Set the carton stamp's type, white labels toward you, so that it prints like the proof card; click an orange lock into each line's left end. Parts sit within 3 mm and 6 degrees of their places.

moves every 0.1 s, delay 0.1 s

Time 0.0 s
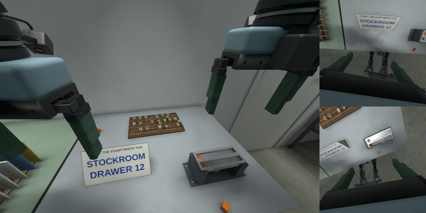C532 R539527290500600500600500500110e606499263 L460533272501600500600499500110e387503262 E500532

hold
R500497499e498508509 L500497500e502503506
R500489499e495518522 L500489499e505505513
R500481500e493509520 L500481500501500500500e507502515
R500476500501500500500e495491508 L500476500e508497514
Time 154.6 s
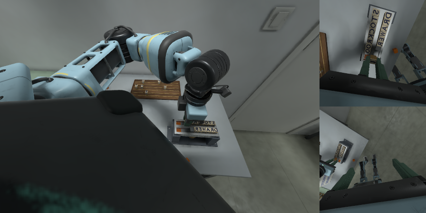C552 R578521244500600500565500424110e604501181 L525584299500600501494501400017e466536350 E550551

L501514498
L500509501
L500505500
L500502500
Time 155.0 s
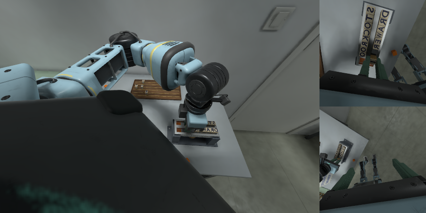C552 R578521244500600500565500424110e604501181 L526589297500600500494500400017e469539349 E550551

hold
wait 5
L500501500
L500502500
L500503499
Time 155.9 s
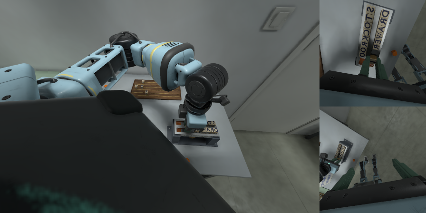C552 R578521244500600500565500424110e604501181 L526590297500600500494500400017e469540349 E550551

L500504499
L501505500
L502505500
L503505500
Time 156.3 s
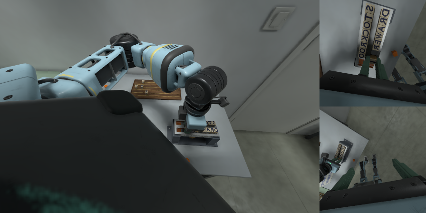C552 R578521244500600500565500424110e604501181 L526591297500600500494500400017e469541349 E550551

L503505500
L502504500
hold
hold
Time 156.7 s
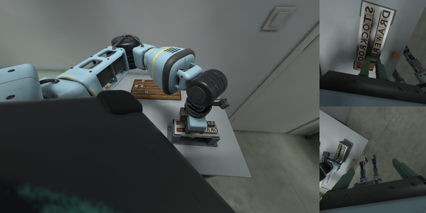C552 R578521244500600500565500424110e604501181 L527593297500600500494500400017e470542348 E550551

L500500500
hold
L500500500500501500510
L500500500500501500505
L500500500500500500500
hold
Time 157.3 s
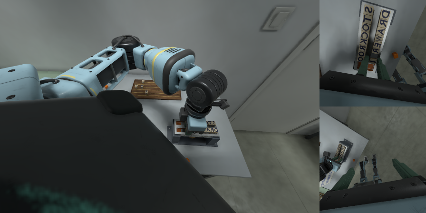C552 R578521244500600500565500424110e604501181 L527593297500600500493500400024e470542348 E550551

L500496500
L500490500
L497484504
L492480511
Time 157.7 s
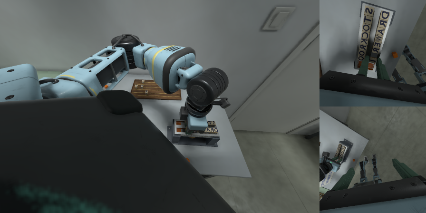C552 R578521244500600500565500424110e604501181 L527591297500600500494500400022e470541348 E550551

L484483524
L474494539e451495508
L466504550500499500500e436499506
L462509554
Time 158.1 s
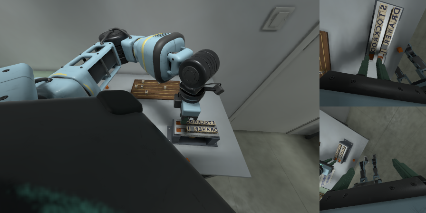C552 R578521244500600500565500424110e604501181 L521585307500600500494500400022e457538351 E550551

L462510555
L463510555500499500500
L463509556
L462510557
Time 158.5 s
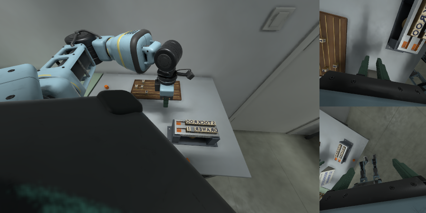C552 R578521244500600500565500424110e604501181 L504590331501600500495500400022e429539349 E550551

L462510556
L462510556500499501500
L462510557
L463510555501499500500
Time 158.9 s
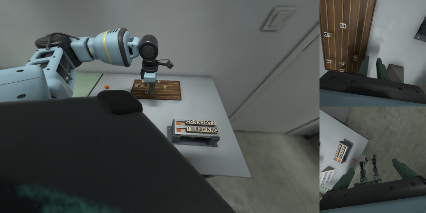C552 R578521244500600500565500424110e604501181 L487594355500600499496499400022e411540343 E550551

L467511550
L473514540
L482514528
L489513517
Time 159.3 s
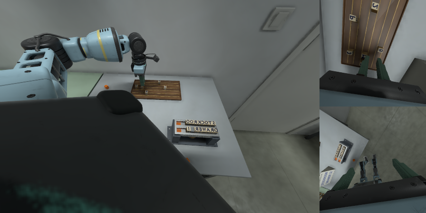C552 R578521244500600500565500424110e604501181 L473599377500600500497500400022e405539340 E550551

L495512509
L498509503
L500505500
hold
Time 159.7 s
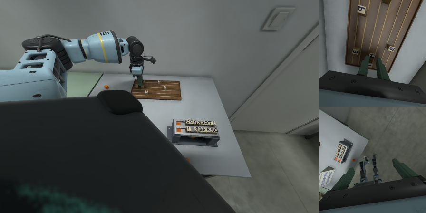C552 R578521244500600500565500424110e604501181 L469604381500600500497500400022e405540340 E550551

L501501500
hold
hold
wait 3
L500507502500500500504
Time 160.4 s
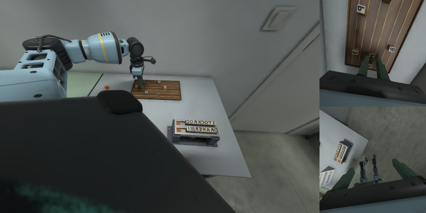C552 R578521244500600500565500424110e604501181 L470605381500600500497500400022e405540340 E550551

L500514503500501500500
L500518502
L500516501
L500510500
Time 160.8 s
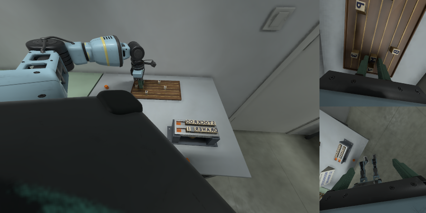C552 R578521244500600500565500424110e604501181 L470610382500600500496500400026e406541340 E550551

hold
hold
L500500500500500500474
hold
hold
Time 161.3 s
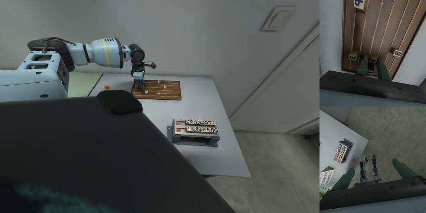C552 R578521244500600500565500424110e604501181 L470612382500600500496500400019e406542340 E550551

hold
L500499500
L500493500
L500485500
L501477498
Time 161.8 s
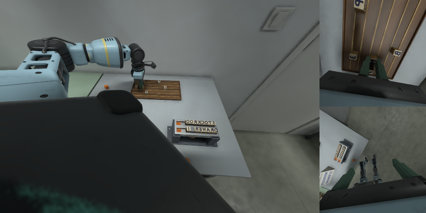C552 R578521244500600500565500424110e604501181 L470611382500600500496500400017e406541340 E550551

L505472492
L515472478
L525476463
L533481452
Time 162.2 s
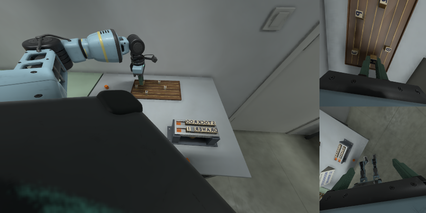C552 R578521244500600500565500424110e604501181 L473600378500600500496500400017e405540340 E550551

L537485446
L538487444499501500500
L538487444e530500514
L538487444e536500515
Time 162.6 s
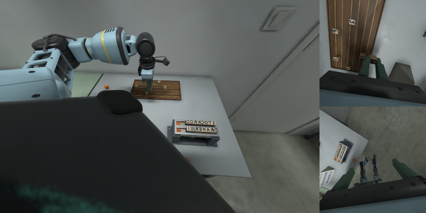C552 R578521244500600500565500424110e604501181 L488593356500600501496501400017e411541343 E550551

L538487445
L538488445499501500500
L538487444
L538488445
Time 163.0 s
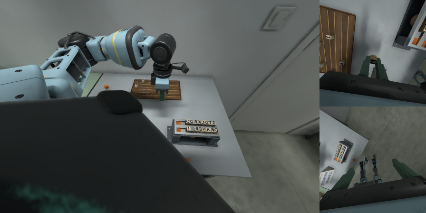C552 R578520244500600500565500424110e604501181 L504587332500600500495500400017e429541349 E550551

L536491448500500500500e562497503
L530499457
L523506467
L512513482
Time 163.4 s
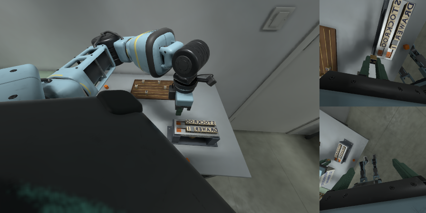C552 R578521244500600500565500424110e604501181 L519583310500600501494501400017e455541351 E550551

L504514494
L501512499
L500508500
L500504500
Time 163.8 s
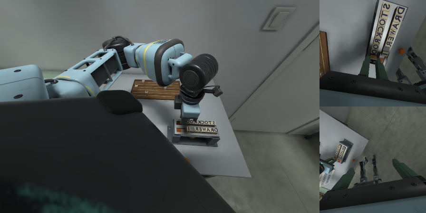C552 R578521244500600500565500424110e604501181 L523589305500600500494500400017e461544350 E550551

hold
hold
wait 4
L500500500500501500500
L500501501
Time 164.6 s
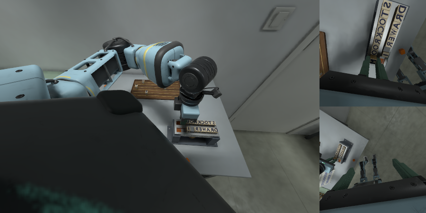C552 R578521244500600500565500424110e604501181 L523590305500600500494500400017e461545350 E550551

L500503501
L500505500
L500505500
L501505500
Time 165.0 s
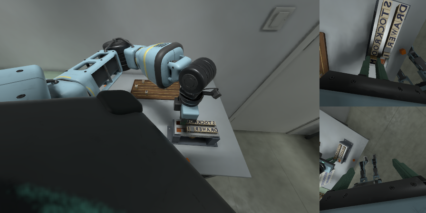C552 R578521244500600500565500424110e604501181 L523591305500600500493500400017e460545350 E550551

L502505500
L503505500
L502503500
L501501500
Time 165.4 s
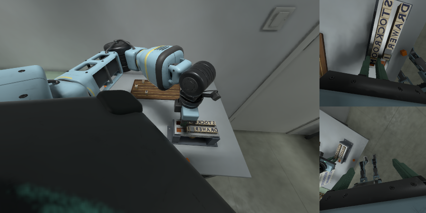C552 R578521244500600500565500424110e604501181 L524593305500600500493500400017e461546350 E550551

hold
hold
L500500500500500500510
L500500500500500500505
hold
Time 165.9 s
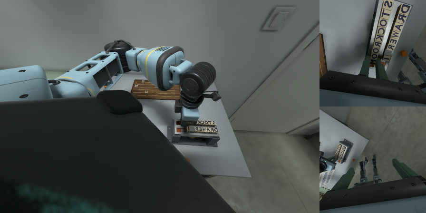C552 R578521244500600500565500424110e604501181 L524593305500600500493500400020e461547350 E550551

hold
L500497500
L500491500
L499485503
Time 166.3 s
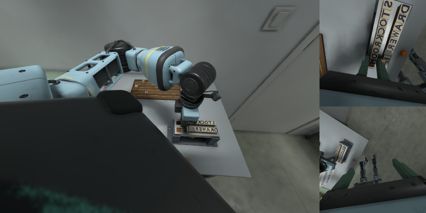C552 R578521244500600500565500424110e604501181 L524593305500600500493500400022e461546350 E550551

L498482509
L495486522
L492495539
L489504551e462497503
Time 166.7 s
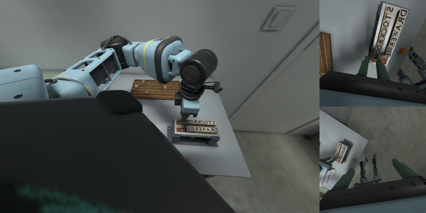C552 R578521244500600500565500424110e604501181 L523586310500600500493500400022e458543351 E550551

L487509558
L486511561
L486513562
L487513561500499500500
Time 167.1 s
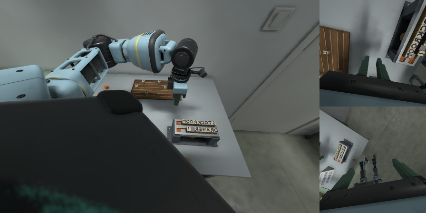C552 R578521244500600500565500424110e604501181 L517590334500600499493499400022e442543351 E550551

L487513562
L487513561e487500498
L487514558e493499499
L490514550
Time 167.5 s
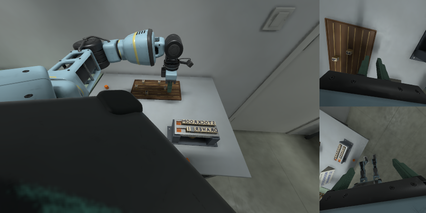C552 R578521244500600500565500424110e604501181 L511595360500600499494499400022e435544350 E550551

L492515538
L496514526
L498513515
L499511507
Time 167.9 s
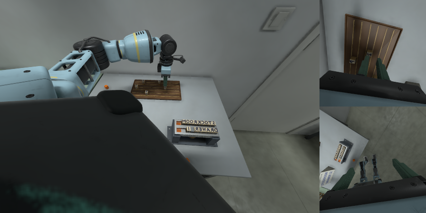C552 R578521244500600500565500424110e604501181 L507601378500600499494499400022e435545350 E550551

L499508503
L500504500
L501502499
hold
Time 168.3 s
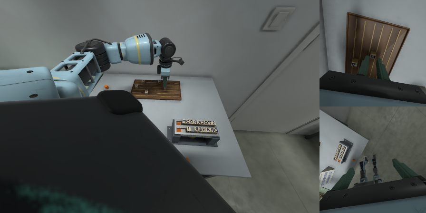C552 R578521244500600500565500424110e604501181 L507605380500600499494499400022e435547350 E550551

L500500500
hold
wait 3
L500507501501500500504
L500513501
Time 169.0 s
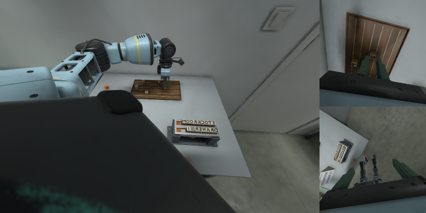C552 R578521244500600500565500424110e604501181 L507605379500600499494499400022e435547350 E550551

L500516501500499500500
L501514501
L500509500
hold
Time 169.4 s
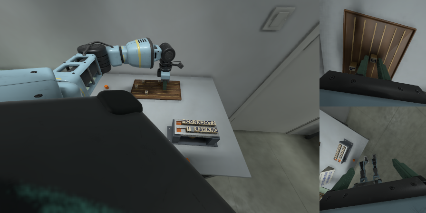C552 R578521244500600500565500424110e604501181 L507611380500600500495500400026e436549350 E550551

L500500500
hold
L500500500500500500474
hold
hold
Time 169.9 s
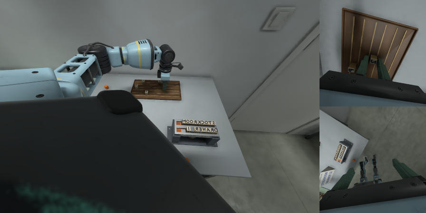C552 R578521244500600500565500424110e604501181 L507612380500600500495500400020e436549350 E550551

hold
L500499500
L500494500
L500487500
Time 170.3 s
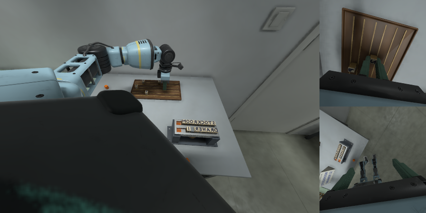C552 R578521244500600500565500424110e604501181 L507611380500600500495500400017e436549350 E550551

L500478499
L501473494
L504472479e494488500
L507474462
